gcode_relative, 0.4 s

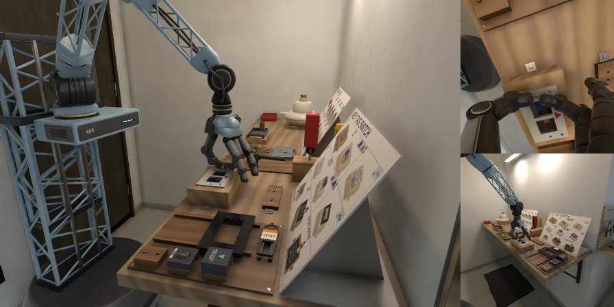R 699 -35 55, 0 0 -100, 98 -22 0, 9, tips 0 -19 158, 30 98 175, 0 14 160, -30 97 175. Base. Camera 1051 -843 384, -36 88 -30, 93 37 -1

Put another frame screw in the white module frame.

G91 G1 X-0.5 Y-2.0 Z8.7 A0.0 B0.0 C0.0 S14.3
M100 (index) 0.0 15.0 -10.4
M100 (middle) 0.0 -1.0 0.1
M100 (ring) 0.0 17.1 -12.7
